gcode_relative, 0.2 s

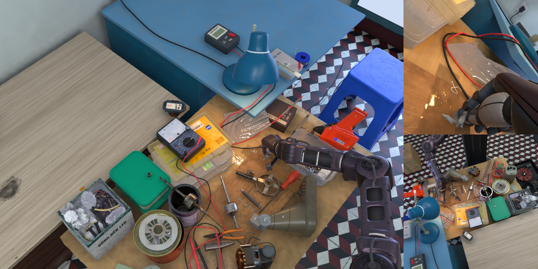R 503 -498 23, -1 -15 -99, 93 -37 5, 0, tips 12 39 105, 21 43 106, 2 41 106, -10 39 102, -23 40 92. Camera 246 240 1244, 33 -44 -84, -76 -65 4

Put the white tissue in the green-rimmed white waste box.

G91 G1 X-0.1 Y3.9 Z0.2 A0.0 B0.0 C0.0 S0.6
